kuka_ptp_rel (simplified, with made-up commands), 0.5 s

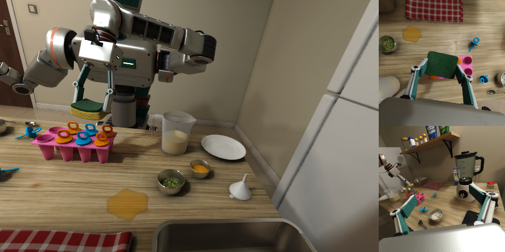R joints 9 43 68 126 -92 84 -51, 488 -494 288, 84 53 -7, 54 -84 3, 144. L joints 133 24 -88 97 120 -102 -88, 680 67 200, 39 -10 -92, -24 -97 1, 79. Torso joints 127. Camera 1195 282 404, -89 15 -43, 9 98 15

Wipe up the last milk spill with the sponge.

R: GRIP(144.0)
L: PTP_REL {A1 -9.13, A2 -4.10, A3 3.97, A4 -20.04, A5 -8.06, A6 4.38, A7 -20.73}
L: GRIP(76.9)
